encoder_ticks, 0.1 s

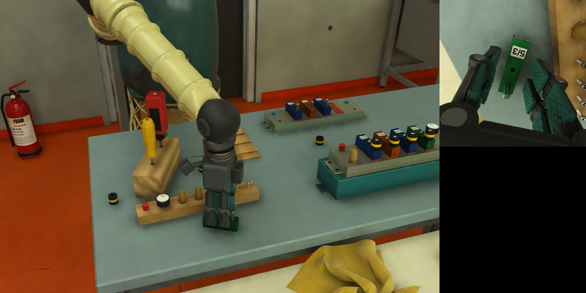R joints 118 8 31 62 146 65 147, 956 -103 45, -1 0 -100, -85 52 0, 42. Torso joints 555. Base. Camera 1681 -320 677, -82 25 -52, 30 95 -2
3386,2137,2400,2754,3706,2787,3715,42,555,0,0,2048

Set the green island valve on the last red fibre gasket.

3376,2138,2398,2755,3703,2775,3717,42,555,0,0,2048
